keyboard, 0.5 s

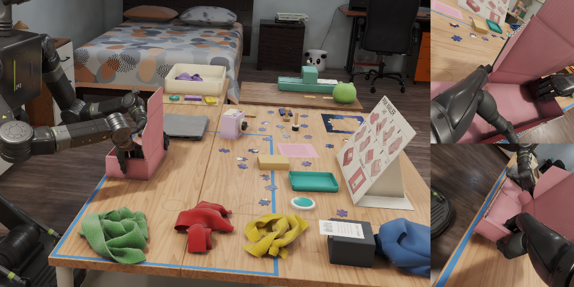R -279 749 1626, 0 100 0, 18 0 98, 9, tips 16 38 121, 21 61 124, 4 63 124, -12 63 122, -28 64 109. L -243 722 1828, -19 46 -87, -98 -15 14, 96, tips 15 36 106, 21 -131 106, 4 -130 108, -13 -131 105, -30 -124 84. Base. Camera 1523, 2 37 93, 100 -4 0

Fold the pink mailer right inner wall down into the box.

R> f1 z6 thumb -1 -6 2 index 0 1 1 middle 0 -1 1 little 0 -4 0 L> index 0 2 1 little 0 -1 0
